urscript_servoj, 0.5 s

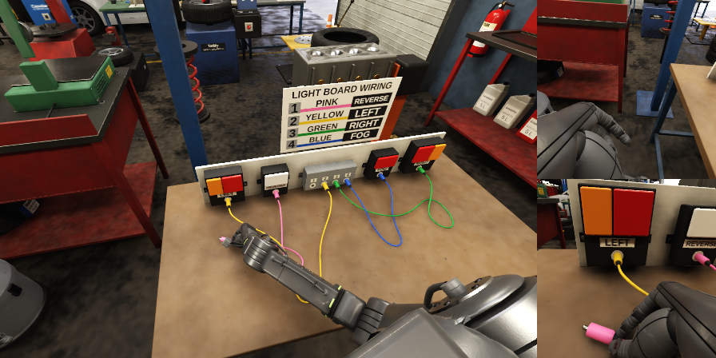R joints 7 16 -29 88 -14 -45 93, 545 -128 12, 39 46 -80, 77 -64 0, 0, tips 14 28 105, 14 44 106, 6 36 60, -8 33 53, -18 33 48. L joints -18 57 13 109 82 -59 28, 421 342 170, -10 -64 -76, -96 -13 24, 26, tips 12 -12 104, 13 -66 106, 5 -36 62, -8 -34 55, -18 -33 50. Torso joints 801. Base. Head -27 45. Camera 125 -36 694, 63 -32 -70, -46 -89 0
servoj([0.1275, 0.2728, -0.4989, 1.5395, -0.2414, -0.7832, 1.6258]) # right
rq_move(255) # right
set_thumb([0.014, 0.028, 0.105]) # right
set_index([0.014, 0.044, 0.106]) # right
set_middle([0.006, 0.036, 0.060]) # right
set_ring([-0.008, 0.033, 0.053]) # right
set_little([-0.018, 0.033, 0.048]) # right
servoj([-0.3098, 0.9966, 0.2306, 1.9061, 1.4278, -1.0281, 0.4955]) # left
rq_move(172) # left
set_thumb([0.012, -0.012, 0.104]) # left
set_index([0.013, -0.066, 0.106]) # left
set_middle([0.005, -0.036, 0.062]) # left
set_ring([-0.008, -0.034, 0.055]) # left
set_little([-0.018, -0.033, 0.050]) # left
set_torso([0.801])
set_base([0.000, 0.000, 0.0000])
set_head([-0.4724, 0.7790])

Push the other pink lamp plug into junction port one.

servoj([0.1024, 0.4017, -0.4393, 1.7369, -0.0575, -0.9190, 1.5545]) # right
set_thumb([0.013, 0.035, 0.103]) # right
set_index([0.015, 0.037, 0.104]) # right
set_middle([0.006, 0.036, 0.057]) # right
set_ring([-0.008, 0.034, 0.051]) # right
set_little([-0.018, 0.033, 0.047]) # right
servoj([-0.3117, 0.9966, 0.2322, 1.9082, 1.4271, -1.0280, 0.4967]) # left
rq_move(171) # left
set_thumb([0.013, -0.012, 0.104]) # left
set_index([0.013, -0.067, 0.105]) # left
set_middle([0.005, -0.037, 0.062]) # left
set_ring([-0.009, -0.034, 0.055]) # left
set_little([-0.017, -0.033, 0.050]) # left
set_base([0.000, 0.000, 0.0004])
